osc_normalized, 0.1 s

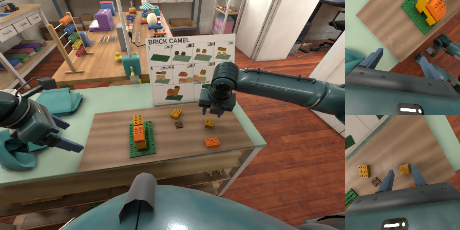R 474 -232 806, 30 -13 -95, -41 -91 0, 47. L 395 232 870, 20 -28 -94, -82 -57 0, 100. Base. Camera 109 -14 1206, 68 -12 -72, -17 -99 0

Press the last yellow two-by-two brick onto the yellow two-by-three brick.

[0.001, 0.001, -0.056, 0.000, 0.000, 0.000, 0.15, 0.000, 0.000, 0.000, 0.000, 0.000, 0.000, -0.81, 0.000, 0.000, 0.000]
